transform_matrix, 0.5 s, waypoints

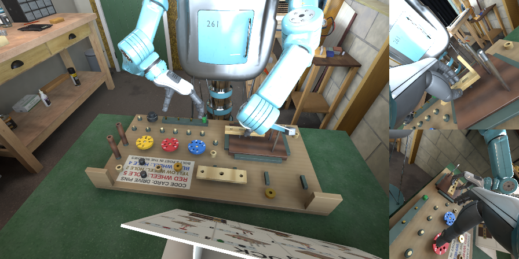R 434 -113 940, 0 0 -100, 10 100 0, 96, tips 15 -12 123, 21 106 124, 4 106 125. L 432 94 879, -21 -2 -98, 98 2 -21, 20, tips 15 -31 123, 23 -65 125, 6 -68 125. Base. Camera 925 5 1306, -74 -12 -66, -14 99 -3
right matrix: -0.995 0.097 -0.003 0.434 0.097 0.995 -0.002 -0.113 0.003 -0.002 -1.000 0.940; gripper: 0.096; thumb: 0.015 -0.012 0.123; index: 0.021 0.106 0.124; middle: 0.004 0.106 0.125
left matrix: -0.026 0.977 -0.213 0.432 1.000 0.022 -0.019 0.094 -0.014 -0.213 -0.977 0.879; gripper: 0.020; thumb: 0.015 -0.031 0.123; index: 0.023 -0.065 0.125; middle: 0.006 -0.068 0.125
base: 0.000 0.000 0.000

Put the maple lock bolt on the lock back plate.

left matrix: -0.026 0.975 -0.221 0.432 1.000 0.022 -0.019 0.094 -0.013 -0.221 -0.975 0.865; gripper: 0.005; thumb: 0.016 -0.042 0.121; index: 0.022 -0.060 0.124; middle: 0.006 -0.060 0.122
